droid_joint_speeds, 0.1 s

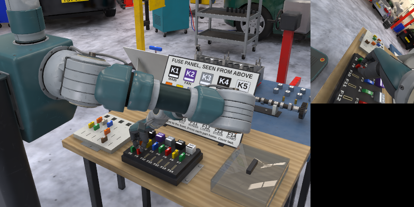R joints 65 52 -103 115 82 -34 -32, 366 -41 918, 0 3 -100, 2 100 3, 0, tips 16 40 124, 16 57 125, 7 45 63, -10 43 56, -22 42 51. Torso joints 833. Base. Camera -364 -674 1610, 70 53 -47, 59 -81 -4

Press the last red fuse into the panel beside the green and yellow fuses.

[0.00, -0.01, 0.00, -0.01, 0.01, 0.00, -0.01, 1.00, 0.000, 0.000, 0.000, 0.000, 0.000, 0.000, 0.000, 0.000, 0.000, 0.000, 0.000, 0.000, 0.000, 0.000, 0.000, -0.001, 0.000, 0.000, 0.00]
